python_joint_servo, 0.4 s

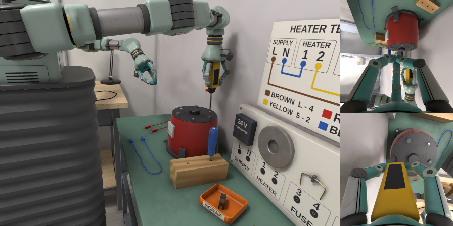R joints 100 5 -100 45 -112 107 31, 652 -63 303, 5 1 -100, -90 43 -4, 40, tips 0 -32 146, 26 12 145, -21 12 145. L joints 71 63 -75 118 -94 52 82, 476 153 268, 25 -72 -64, 71 59 -39, 0, tips 0 7 146, 6 -5 147, -7 -4 147. Torso joints 464. Base. Camera 149 -770 481, 39 85 -35, 92 -40 5
right.servo_j([1.749, 0.089, -1.742, 0.783, -1.957, 1.865, 0.534])
right.gripper.move(0.040)
right.move_thumb(0.000, -0.032, 0.146)
right.move_index(0.026, 0.012, 0.145)
right.move_middle(-0.021, 0.012, 0.145)
left.servo_j([1.245, 1.098, -1.313, 2.056, -1.633, 0.914, 1.426])
left.gripper.move(0.000)
left.move_thumb(0.000, 0.007, 0.146)
left.move_index(0.006, -0.005, 0.147)
left.move_middle(-0.007, -0.004, 0.147)
torso.move(0.464)
base.move(0.000, 0.000, 0.000)

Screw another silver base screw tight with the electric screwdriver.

right.servo_j([1.737, 0.093, -1.741, 0.782, -1.955, 1.859, 0.535])
right.gripper.move(0.026)
right.move_thumb(0.001, 0.002, 0.129)
right.move_index(-0.007, -0.014, 0.122)
right.move_middle(-0.007, -0.008, 0.135)
left.servo_j([1.247, 1.094, -1.314, 2.056, -1.638, 0.916, 1.432])
left.move_thumb(0.000, 0.003, 0.145)
left.move_index(0.001, -0.003, 0.144)
left.move_middle(-0.003, -0.002, 0.144)
